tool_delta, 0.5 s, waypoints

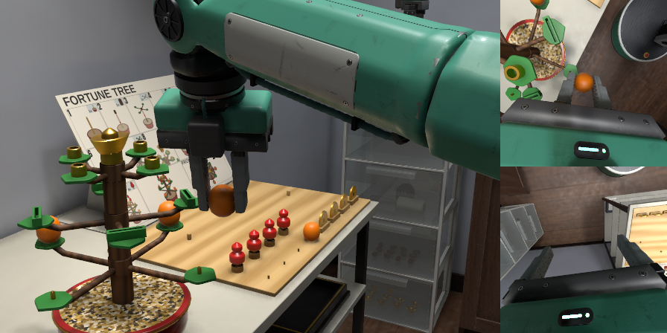R 390 88 1368, 0 100 0, -42 0 -91, 110. L -31 204 576, 5 97 25, 98 0 -18, 30. Base. Camera 431, 0 28 96, 100 1 0

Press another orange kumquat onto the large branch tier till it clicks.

R500500500 L407422470503499488470 B500500500
